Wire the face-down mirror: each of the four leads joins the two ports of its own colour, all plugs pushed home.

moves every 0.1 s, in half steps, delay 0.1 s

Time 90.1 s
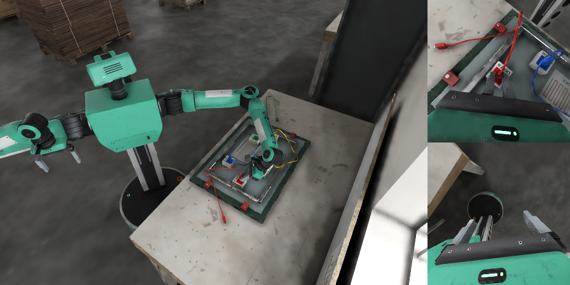C546 R341692409499600500407499464110e255670405 L527750432441580505509500600017e541693520

hold
L497506503
hold
hold
L499506502
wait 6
L499504502
hold
L495504502
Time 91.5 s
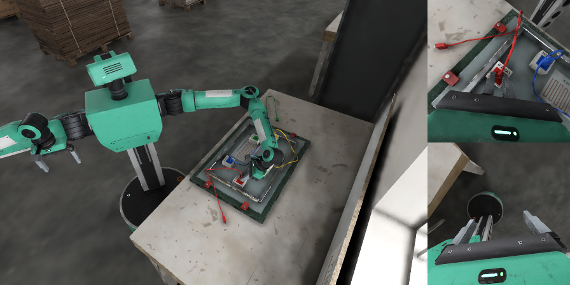C546 R341692409499600500407499464110e255670405 L527750432441580505509500600017e541693520

L492504499
L490504498
L489504500
hold
L487504501
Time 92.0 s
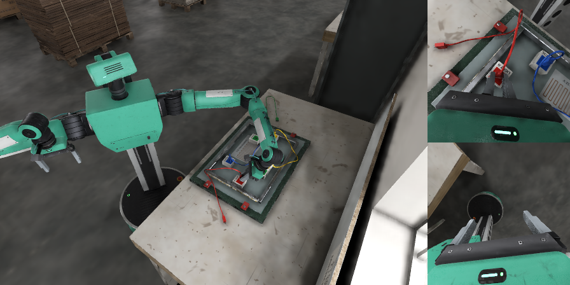C546 R341692409499600500407499464110e255670405 L526750432442581505508499600017e541693520

L485504500
L486504503
L488504502499500504500
L492504503
L497504503
